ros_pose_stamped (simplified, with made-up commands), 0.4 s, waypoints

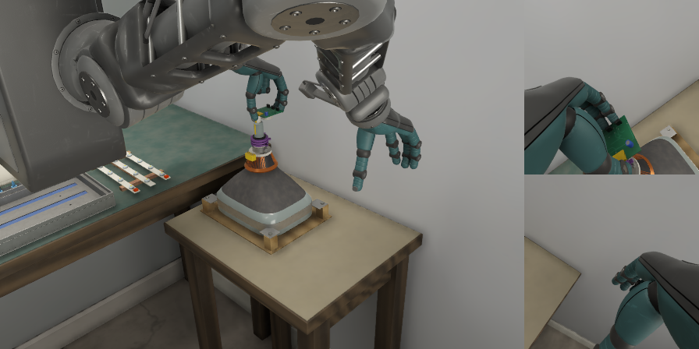R 399 -363 295, 0 0 -100, 100 0 0, 96, tips 15 -12 123, 21 106 124, 4 106 125, -13 107 122. L 464 -16 298, 4 0 -100, -100 7 -4, 51, tips 15 -11 125, 24 -77 126, 6 -76 126, -10 -40 63. Base. Camera -241 -804 714, 57 67 -48, 74 -67 -6
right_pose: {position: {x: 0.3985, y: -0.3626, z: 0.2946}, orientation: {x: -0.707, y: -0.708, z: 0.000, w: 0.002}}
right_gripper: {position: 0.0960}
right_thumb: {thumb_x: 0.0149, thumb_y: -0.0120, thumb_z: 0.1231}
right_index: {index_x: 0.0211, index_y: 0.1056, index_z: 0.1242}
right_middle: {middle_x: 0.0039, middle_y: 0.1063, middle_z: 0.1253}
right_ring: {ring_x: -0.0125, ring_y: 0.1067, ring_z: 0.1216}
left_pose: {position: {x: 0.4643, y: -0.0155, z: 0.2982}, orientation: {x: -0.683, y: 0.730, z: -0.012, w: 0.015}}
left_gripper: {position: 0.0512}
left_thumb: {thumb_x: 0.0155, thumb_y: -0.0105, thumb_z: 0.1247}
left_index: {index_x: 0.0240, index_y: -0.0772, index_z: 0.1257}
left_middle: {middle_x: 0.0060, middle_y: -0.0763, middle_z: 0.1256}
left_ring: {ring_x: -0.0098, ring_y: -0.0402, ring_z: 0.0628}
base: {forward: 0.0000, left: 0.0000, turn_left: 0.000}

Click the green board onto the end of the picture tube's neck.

right_pose: {position: {x: 0.3982, y: -0.3629, z: 0.2948}, orientation: {x: -0.707, y: -0.708, z: 0.000, w: 0.001}}
left_pose: {position: {x: 0.4749, y: 0.0251, z: 0.2921}, orientation: {x: -0.708, y: 0.706, z: -0.011, w: 0.016}}
left_gripper: {position: 0.0366}
left_thumb: {thumb_x: 0.0154, thumb_y: -0.0135, thumb_z: 0.1247}
left_index: {index_x: 0.0239, index_y: -0.0766, index_z: 0.1256}
left_middle: {middle_x: 0.0060, middle_y: -0.0734, middle_z: 0.1252}
left_ring: {ring_x: -0.0098, ring_y: -0.0403, ring_z: 0.0627}
base: {forward: -0.0003, left: 0.0000, turn_left: 0.000}
